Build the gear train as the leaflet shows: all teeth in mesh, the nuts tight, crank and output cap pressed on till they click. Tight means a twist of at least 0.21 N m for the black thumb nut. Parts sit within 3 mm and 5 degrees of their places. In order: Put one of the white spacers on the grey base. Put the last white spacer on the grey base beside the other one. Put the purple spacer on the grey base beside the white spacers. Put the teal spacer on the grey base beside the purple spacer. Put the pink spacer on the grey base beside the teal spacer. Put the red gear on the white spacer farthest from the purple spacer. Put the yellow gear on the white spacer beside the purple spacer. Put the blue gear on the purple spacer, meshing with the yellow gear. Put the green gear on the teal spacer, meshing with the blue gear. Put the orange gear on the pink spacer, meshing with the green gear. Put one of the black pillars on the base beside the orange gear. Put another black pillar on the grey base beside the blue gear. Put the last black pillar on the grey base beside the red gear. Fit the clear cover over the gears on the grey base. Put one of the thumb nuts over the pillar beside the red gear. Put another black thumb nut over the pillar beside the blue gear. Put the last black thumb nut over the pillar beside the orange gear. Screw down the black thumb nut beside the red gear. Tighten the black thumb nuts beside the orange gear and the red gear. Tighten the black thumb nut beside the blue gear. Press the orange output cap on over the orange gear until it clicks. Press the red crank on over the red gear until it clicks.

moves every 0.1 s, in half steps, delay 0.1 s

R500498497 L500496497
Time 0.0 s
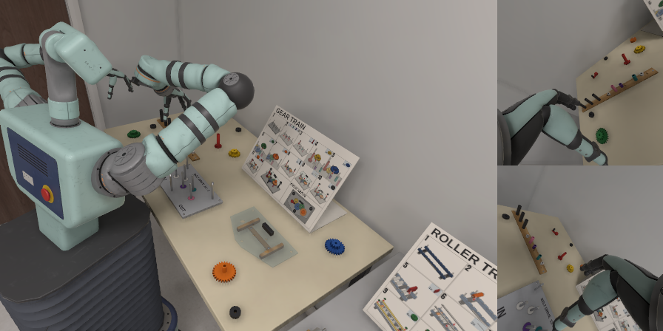C536 R449626495500600500558500581080t513490603i518589604m503590605e500577436 L385634547500600500442500419081t513510603i518411604m503411605e298599519

hold
R498500494498500504500
R492506491495500510500
R485512489491502516500e508514503
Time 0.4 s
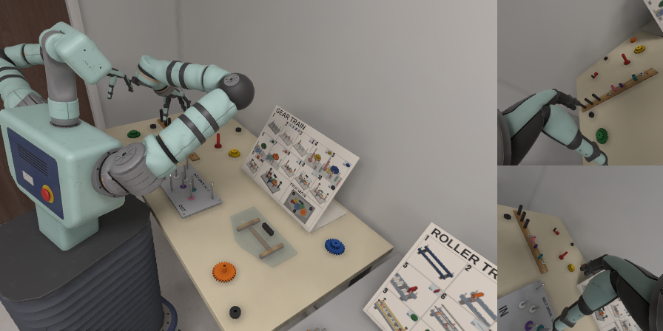C536 R448626494496600498558504581080t513490603i518589604m503590605e500578436 L386633547500600500442500419081t513510603i518411604m503411605e298599520

R480516486489502523500e508514501
R473520481487502530500e510518499
R464522478482504537500e514526501 L499498496
R456518475477506544500e517530501
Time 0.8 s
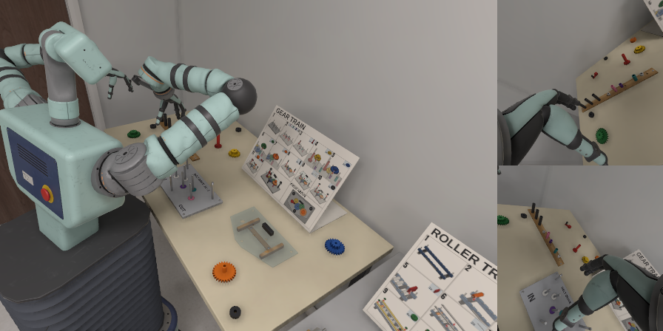C536 R441631490474596487557526578080t513490603i518589604m503590605e502582437 L385634547500600500442500419081t513510603i518411604m503411605e298599520

R449512473474508552500e520534498
R444502470471512561500e520542498
R439492471468518566500e521548497
R438476475464522572500e523550496
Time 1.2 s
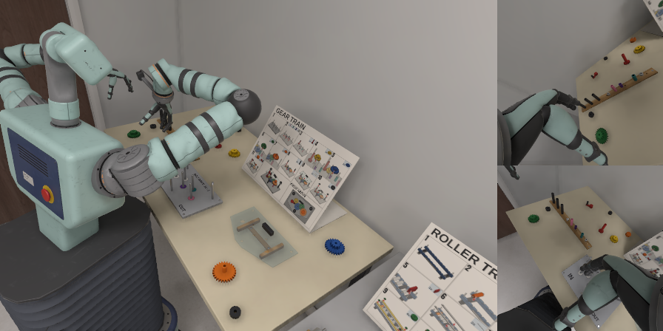C536 R428632484435570472543565563080t513490603i518589604m503590605e506590437 L386634547500600500442500419081t513510603i518411604m503411605e298599519

R439458479460526578500e522554494
R445442490455530585500e522558491
R460424503449536588500e522558486
R480410520444542590500e521564484
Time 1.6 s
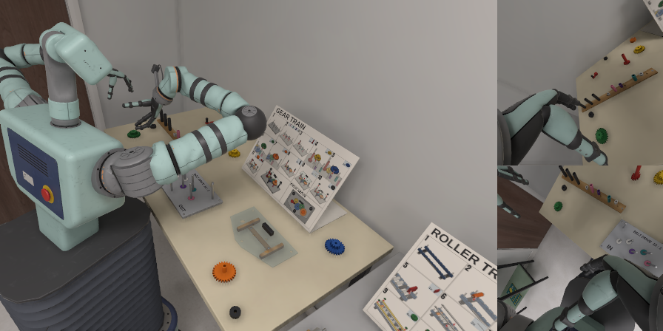C536 R415618482403509478503596528080t513490603i518589604m503590605e511601435 L386634547500600500442500419081t513510603i518411604m503411605e298599519

R505402539436544594500e519568483
R533404556430546596500e518570478
R565412573425548596500e517570471
R594434585419548596500e513570470
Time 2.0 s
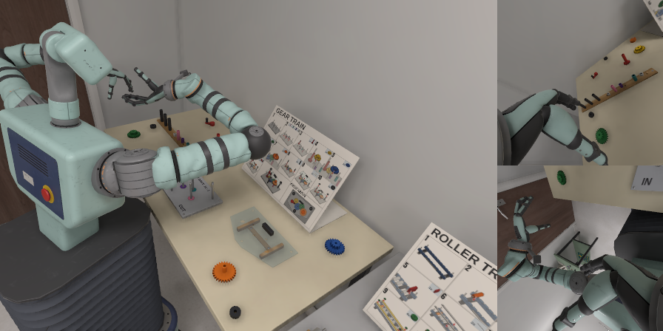C536 R421595497421444526440579488080t513490603i518589604m503590605e515614430 L386634547500600500442500419081t513510603i518411604m503411605e298599519

R619462592412546597500e510572469
R639496591409542596500e509572465
R652532584408540598500e505568461
R659564571406538596500e504564456
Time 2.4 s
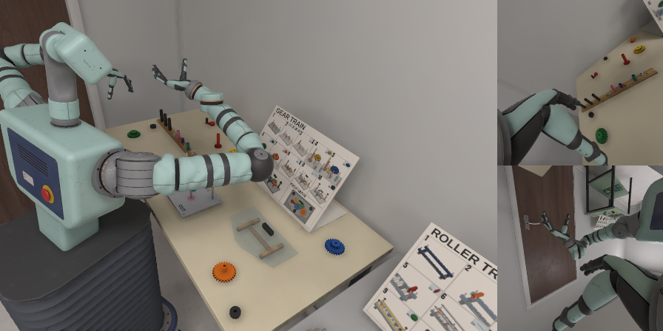C536 R453593520483450585401505484080t513490603i518589604m503590605e517628422 L386634547500600500442500419081t513510603i518411604m503411605e298599519

R657590548406536593500e502560451
R650608519408538589500e500554446
R640612486410538582500e501542438
R622608454413534574500e501532432
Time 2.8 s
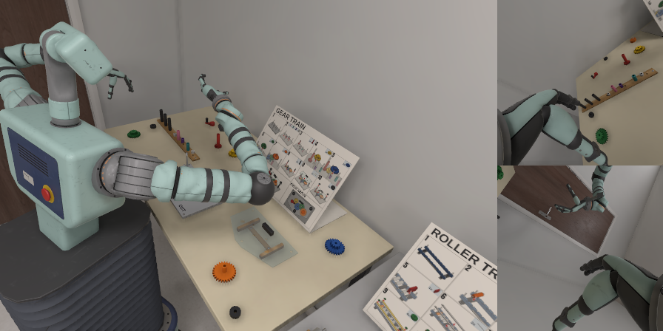C536 R488619526521522595422446530080t513490603i518589604m503590605e518638410 L386634547500600500442500419081t513510603i518411604m503411605e298599519

R598590427423528560500e500520433
R575572410430524548500e498510435
R556558400435520539500e498500440
R539544396440516532500e498494446
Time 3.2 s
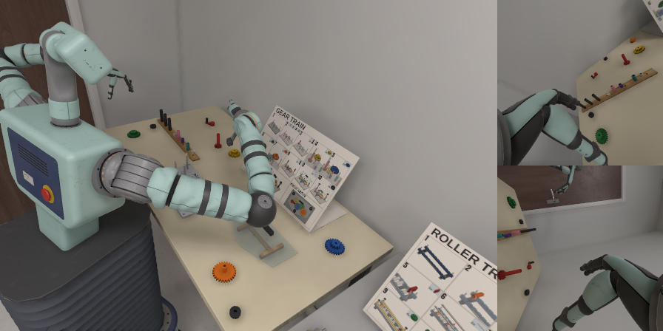C536 R505638507516575564452449572080t513490603i518589604m503590605e518640394 L386633546500600500442500419081t513510603i518411604m503411605e298599519

R525534395445512525500e497492452
R515524399449508521500e498488456
R509516404454506517500e498486462
R505510410460504512500e498486467
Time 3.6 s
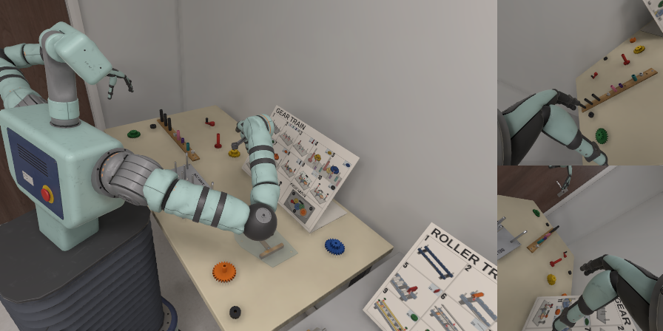C536 R509645483505595530465474590080t513490603i518589604m503590605e517638383 L386634546500600500442500419081t513510603i518411604m503411605e298599519

R502504421465502509500e497486473
R500500431470502508500e497486479
R499496439474500504500e497486481
R499496450480500502500e498490486
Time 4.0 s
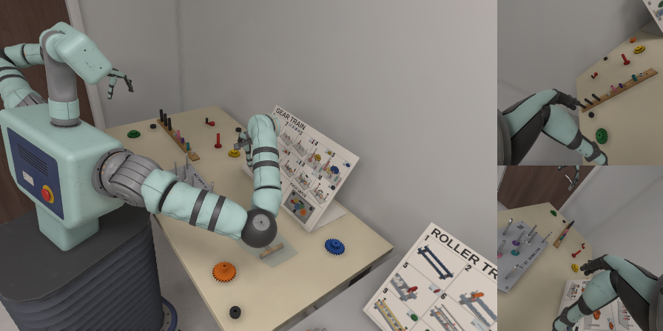C536 R510646469501599510467491594080t513490603i518589604m503590605e516636378 L386633546500600500442500419081t513510603i518411604m503411605e298599519

R498498464486500502500e499492490
R499496477490500501500e500494494
R499496487494500500500e501496501
hold
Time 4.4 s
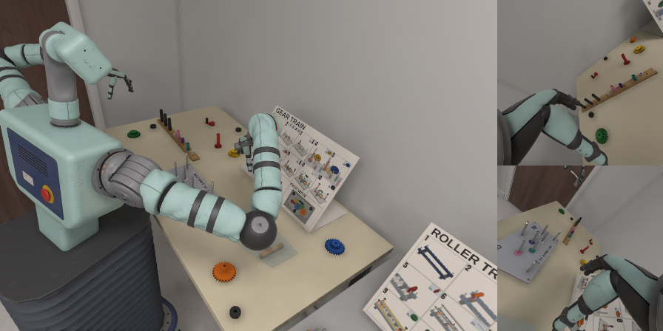C536 R510646462500600500467500594080t513490603i518589604m503590605e516635375 L386634546500600500442500419081t513510603i518411604m503411605e298599520

hold
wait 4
R497494497
hold
hold
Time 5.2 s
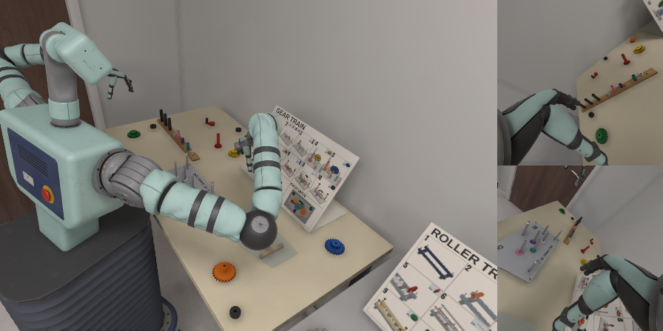C536 R510646461500600500467500594080t513490603i518589604m503590605e516634375 L386634546500600500442500419081t513510603i518411604m503411605e298599520

hold
B498499493
B494497479
B490494463
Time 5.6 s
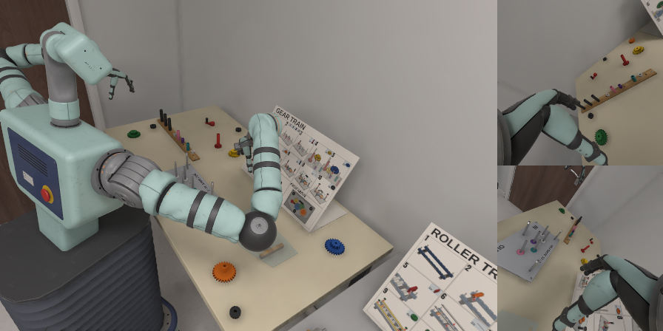C536 R510646459500600500468500595080t513490603i518589604m503590605e516634373 L388634546500600500440500420081t513510603i518411604m503411605e299599520

B487492450
B484491441
B482490436
B483490437
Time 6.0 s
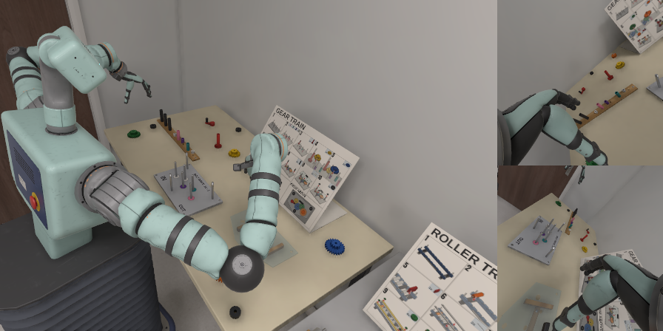C536 R514646430500600500484500599080t513490603i518589604m503590605e507634348 L408633536500600500428500430081t513510603i518411604m503411605e314599525

L496498501 B484491442
B487493452
B491495467
B496497484
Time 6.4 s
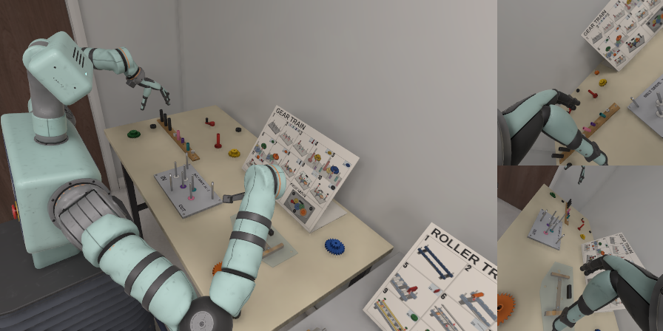C536 R514646401500600501501499600080t513490603i518589604m503590605e492634320 L426633523500600500418500443081t513510603i518411604m503411605e333599528

R498498504
hold
hold
hold
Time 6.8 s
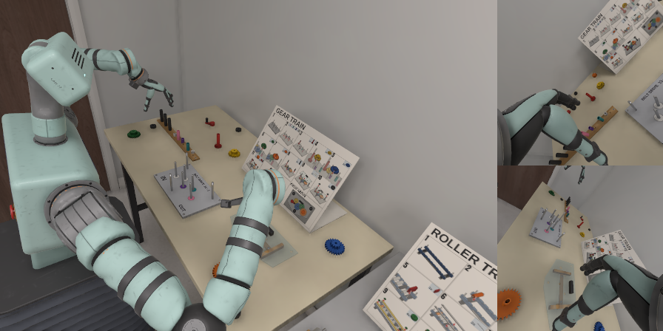C536 R514646400500600500502500600080t513490603i518589604m503590605e489634316 L428634523500600500417500444081t513510603i518411604m503411605e336600528

hold
hold
hold
hold
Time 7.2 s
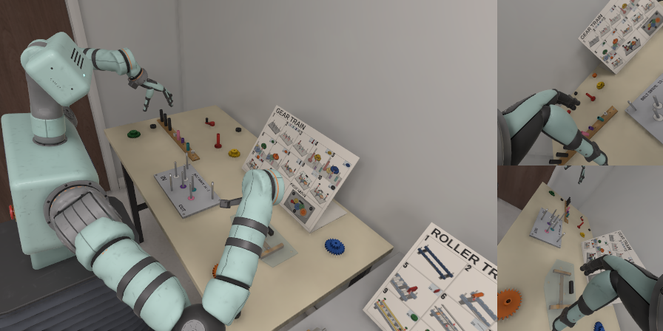C536 R514646399500600500502500600080t513490603i518589604m503590605e489634316 L428633522500600500417500444081t513510603i518411604m503411605e336599528

hold
hold
Le508522509
Le516548518
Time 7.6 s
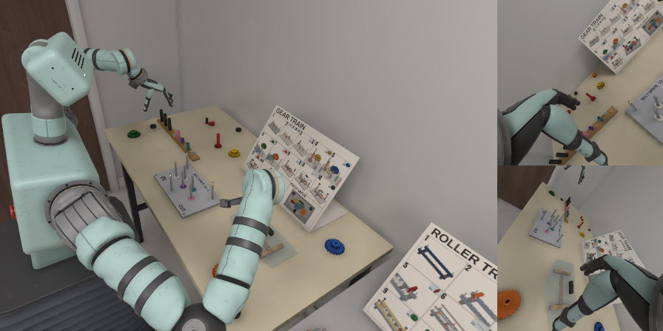C536 R514646399500600500502500600080t513490603i518589604m503590605e489634316 L428633522500600500417500444081t513510603i518411604m503411605e337601529

Le526568523
Le531580523
Le538580519
Le536568514
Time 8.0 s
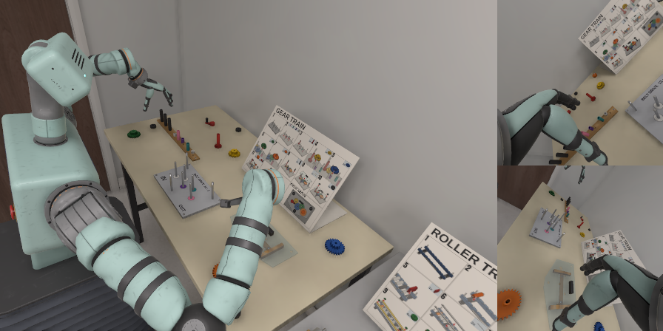C536 R514646399500600500502500600080t513490603i518589604m503590605e490634316 L428634523500600499417500444081t513510603i518411604m503411605e343617533

hold
hold
hold
hold
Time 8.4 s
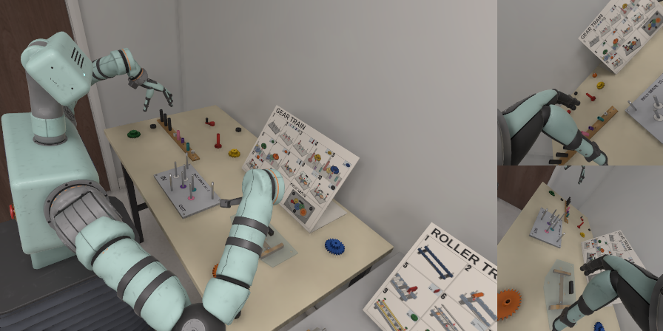C536 R514646399500600500502500600080t513490603i518589604m503590605e489634316 L428633523500600500417500444081t513510603i518411604m503411605e345621534

hold
R499500499e501494499 L497496500
R499506499e499482490
R499514499e498478486 Le507506505
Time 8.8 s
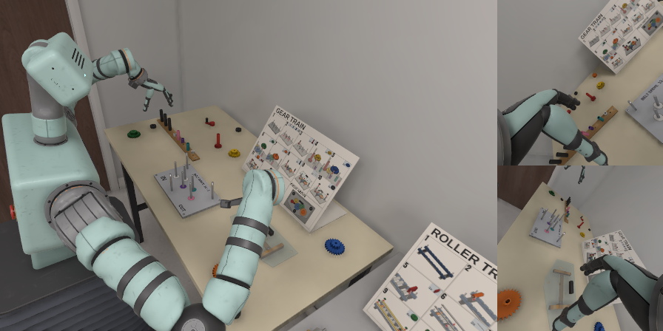C536 R514647399500600500502500600080t513490603i518589604m503590605e489632315 L428633523500600500417500444081t513510603i518411604m503411605e345621534

R499520499e499482487 L499494499e507506505
R500526500e499492490 L499494499e507504505
R500530500e499500493 Le505504503
R499534499e499504493 Le503504503
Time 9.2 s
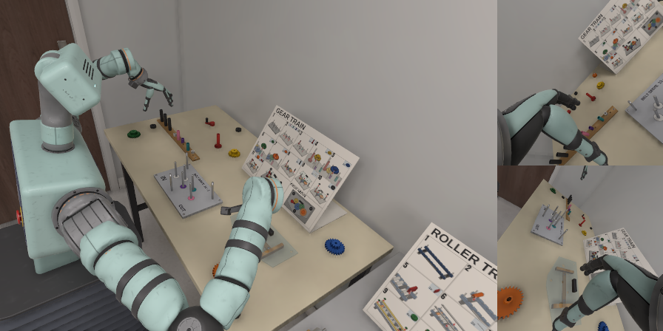C536 R514653400500600500502500600080t513490603i518589604m503590605e489630312 L428633523500600500417500444081t513510603i518411604m503411605e346622535

R496536498500500500500e500510494 Le504506502
R497534500e501518499 Le506508500
R499530499e501522499 Le506508500
R497528497e501526499 Le504508499
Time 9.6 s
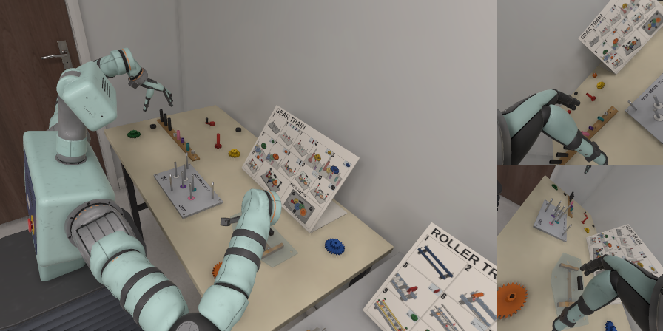C536 R514663400500600500502500600080t513490603i518589604m503590605e488634311 L428633523500600500417500444081t513510603i518411604m503411605e347623535

R495524497e503526500 L496498498e503506497
R495518497e503524500 Le503508500
R497510497e503516500 Le503506500
R497506497e503506503 L497500500
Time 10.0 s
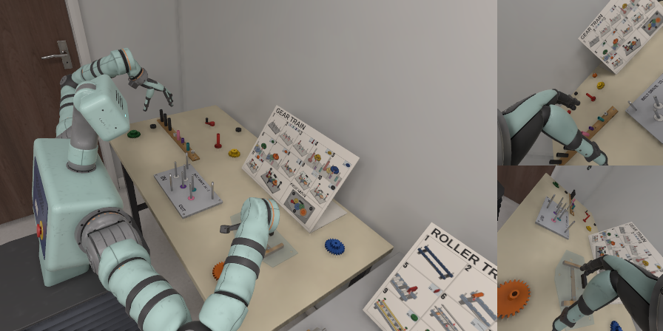C536 R514667399500600500502500600080t513490603i518589604m503590605e488639310 L428633522500600500417500444081t513510603i518411604m503411605e347624535

R497500497
hold
hold
R496498498
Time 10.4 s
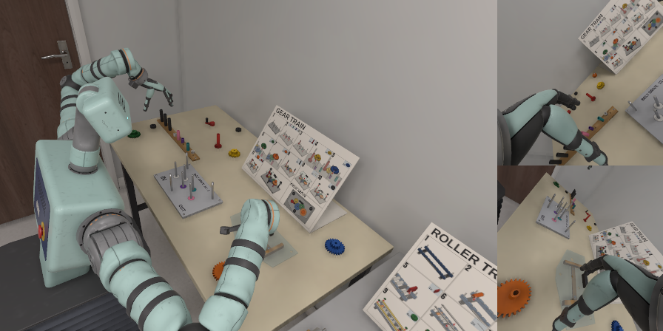C536 R514667399500600500502500600080t513490603i518589604m503590605e488640310 L428633522500600500417500444081t513510603i518411604m503411605e347624535

hold
hold
Li501500500
Lm501500500
Li502500500
Lm502500500
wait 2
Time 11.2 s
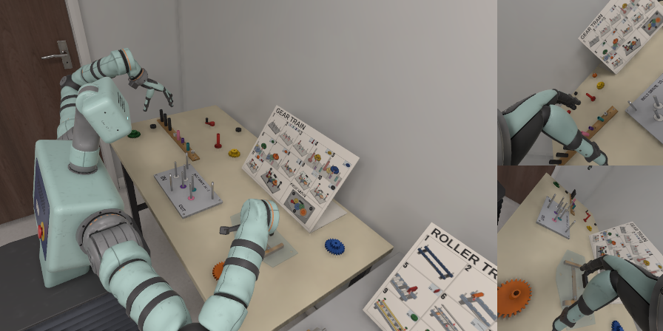C536 R514667399500600500502500600080t513490603i518589604m503590605e488640310 L428633523500600500417500444081t513510603i520411604m505411605e347624535

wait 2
L505508506t500496501i500508501m500505500
L516520515500498500500t500490501i500513501m500511500
L532536527t500489501i500514501m500512500
L544548538500498500500t500487500i500511500m500512500e545548524
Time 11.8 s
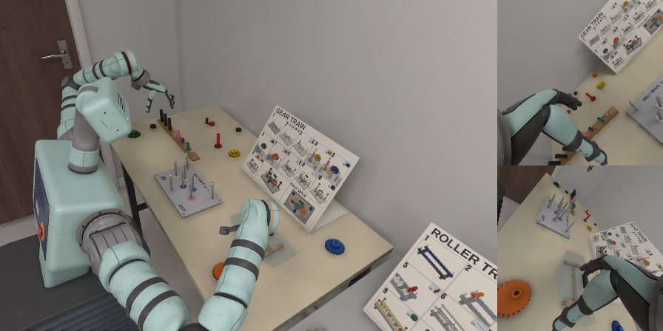C536 R514667399500600500502500600080t513490603i518589604m503590605e488640310 L430636524500600500417500444077t513507604i520419605m505415605e349626535

L555558544501496499500t500489500i500511500m500512500e558566526
L560564546501494499500t500488500i500511500m500512500e560570522
L557568543t500487500i500511500m500512500e551576516
L550574538501496499500t500489500i500505500m500507500e545578508
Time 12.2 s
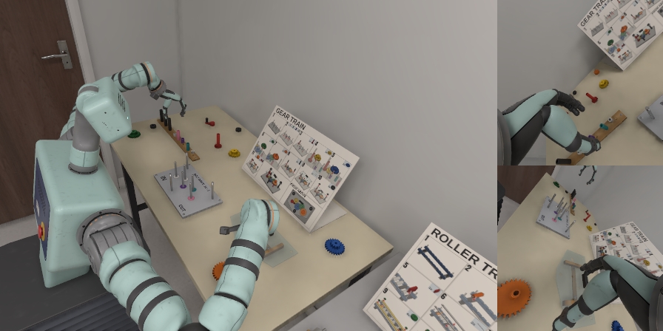C536 R514667399500600500502500600080t513490603i518589604m503590605e488640310 L442649534499600499419499441048t513492605i520433606m505430605e359638541

L541584528501494499500t500497500i500504500m500505500e534576502
L533592519501492499500t500497500m500504500e526576496
L523594511501492499500i500503499m500502499e516576491
L517590507501494499500t501489498i500507499m500505499
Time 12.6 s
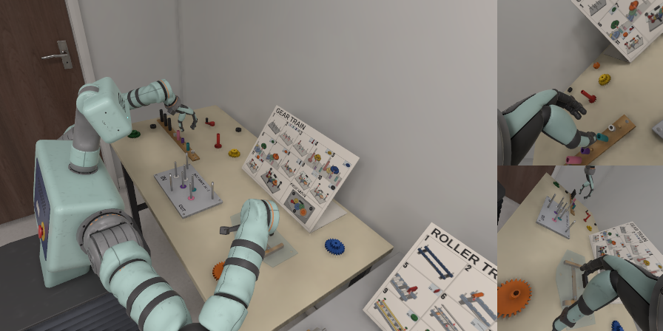C536 R514667399500600500502500600080t513490603i518589604m503590605e488640310 L452668541499600499421499438033t513484605i520439606m505438605e367654541

L510574502t500499500i500501500m500501500
L503554500501498499500t500493498i500503499m500504499
L499532499t499503501i500497501m500499501
L499514499i500498500
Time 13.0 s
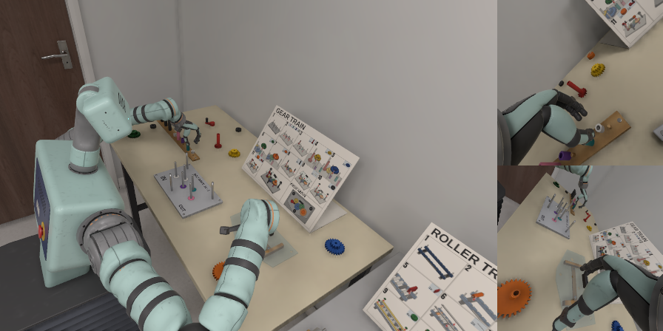C536 R514667399500600500502500600080t513490603i518589604m503590605e488640310 L455685542500600500423500436022t513477604i520443605m505442604e367666539

L499506499m500498501
Lt500502500
Li500499500
hold
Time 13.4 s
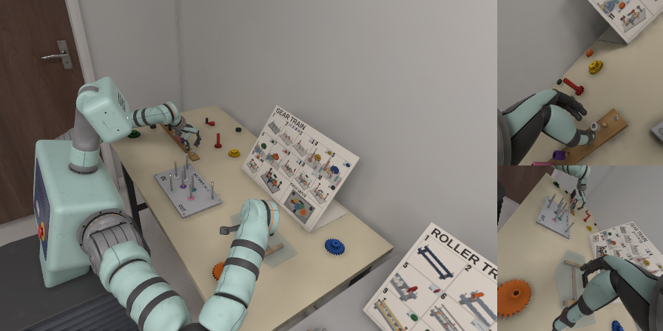C536 R514667399500600500502500600080t513490603i518589604m503590605e488640310 L455687542500600500423500436028t512481604i520440605m505441605e367667539

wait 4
L497494500
L496494498
hold
hold
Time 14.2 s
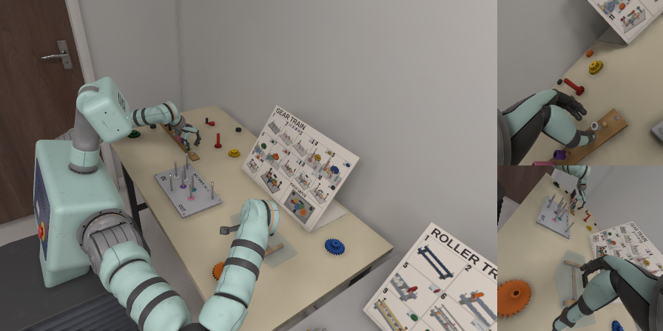C536 R514667399500600500502500600080t513490603i518589604m503590605e488640310 L454687542500600500423500436028t512481604i520440605m505441605e366667539

hold
L499506499
L500514497t500497500i500502500m500503500
L500520497t500495500i500504500m500505500
L499524499i500504500m500505500
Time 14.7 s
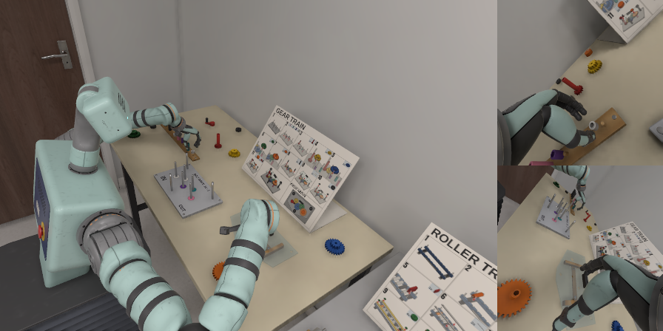C536 R514667399500600500502500600080t513490603i518589604m503590605e488640310 L455689542500600500423500436026t513480604i520441605m505442605e366669538

L497522500t500496500i500504500m500506500
L499514499t500496500i500504500m500506500
L499506499t500496500i500504500m500506500
Lt500496500i500505500m500505500
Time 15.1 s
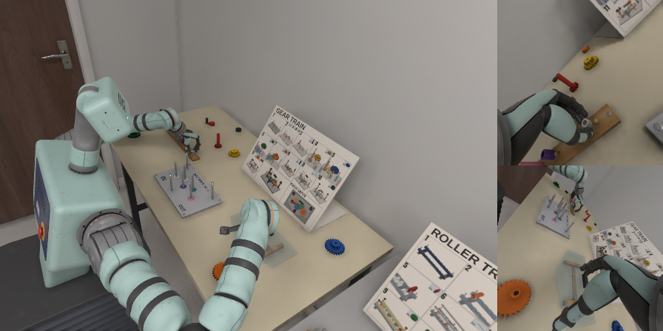C536 R514667399500600500502500600080t513490603i518589604m503590605e488640310 L455694542500600500423500436016t513475604i520446605m505448606e366671537

Lt500496500i500505500
Lt500501500i500505500m500501499
L497494500t500497499i500501500m500503499
L497482500t501492498i499502499m500505498e508500501
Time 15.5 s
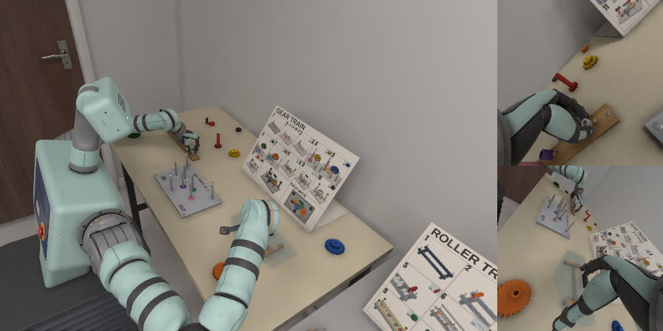C536 R514667399500600500502500600080t513490603i518589604m503590605e488640310 L455694541500600500423500436011t513474605i520451606m505451606e366671537

L497468497500502500500t501489497
L489458488500506500500t501491497
L480454480500512500500t501491497i499505498m499505498
L479466479500522500500
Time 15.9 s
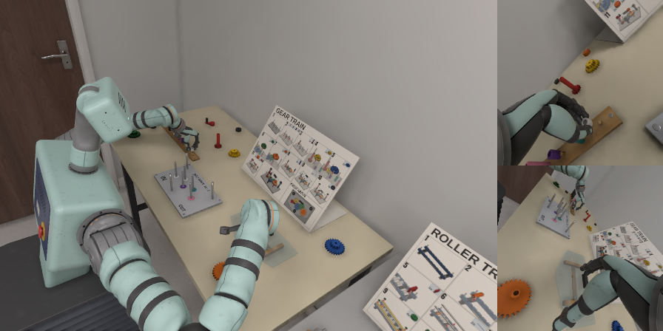C536 R514667399500600500502500600080t513490603i518589604m503590605e488640310 L454688540500600500422500437008t513472604i520449606m506453605e366668538

L481482479500530500500t500490497i499507498m499506498
L477492475500534500500t500489497
L472494471500536500500e472512493
L469492468499536501500t500488497e474512491
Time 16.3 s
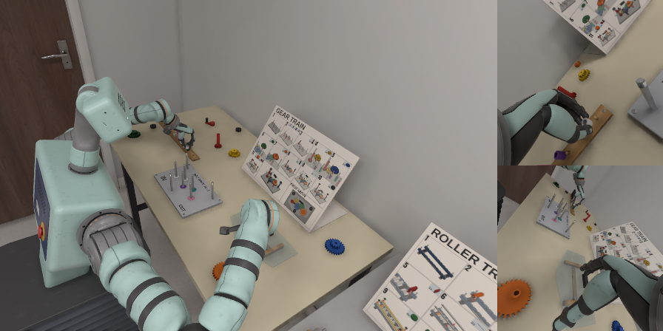C536 R514667399500600500502500600080t513490603i518589604m503590605e488640310 L450684535500600501411500455007t513471604i520450605m505454605e360666538

L469492468499536501500m500505497
L471492467500536500500
L471492467500534500500
L469492468499534501500
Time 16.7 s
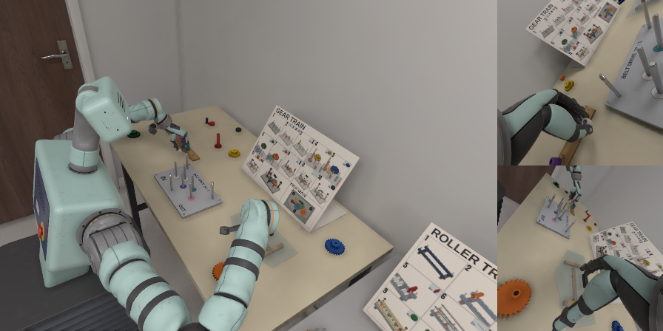C536 R514667399500600500502500600080t513490603i518589604m503590605e488640310 L443682527500600501401501485007t513471605i520450606m505454605e352668535

L469492468499536501500e486510493
L471492467499536501500e489512494
L471492467499536501500e489508494
L469492468499536501500e490506495
